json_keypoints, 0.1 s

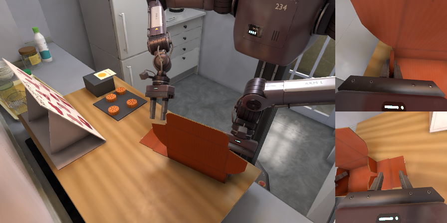R 529 -161 170, 52 39 -76, 19 -92 -34, 44. L 511 156 119, 57 16 -81, 24 -97 -2, 8. Camera 938 313 711, -54 -55 -64, -71 70 -1
{"right": {"points": [466.6, -207.7, 261.9, 522.5, -131.5, 181.3, 534.8, -190.5, 159.5]}, "left": {"points": [443.1, 137.3, 216.1, 514.9, 142.7, 119.1, 508.0, 170.3, 119.6]}}

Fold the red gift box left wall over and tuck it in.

{"right": {"points": [469.1, -207.6, 260.6, 524.7, -131.2, 179.9, 536.9, -190.2, 158.0]}, "left": {"points": [441.3, 135.3, 193.8, 511.6, 145.2, 96.2, 505.3, 170.3, 97.6]}}
